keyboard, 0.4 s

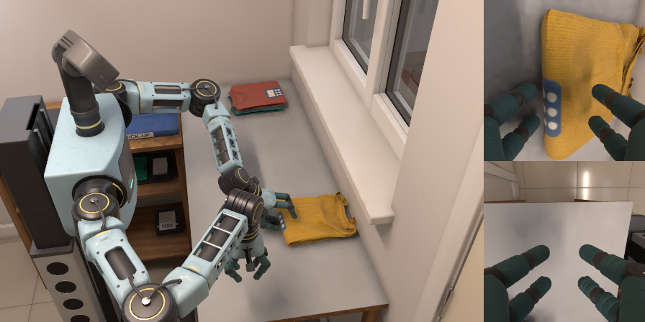R -20 978 740, 0 100 0, -99 0 -14, 28, tips 18 -22 131, 19 22 131, -19 22 131, -19 -22 131. L 89 1080 1011, 63 77 9, 76 -64 10, 52, tips 18 34 131, 19 -34 131, -19 -34 131, -19 34 131. Base. Camera 1119, -2 65 76, 100 3 0

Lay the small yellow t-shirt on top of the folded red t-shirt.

L> d3 f1
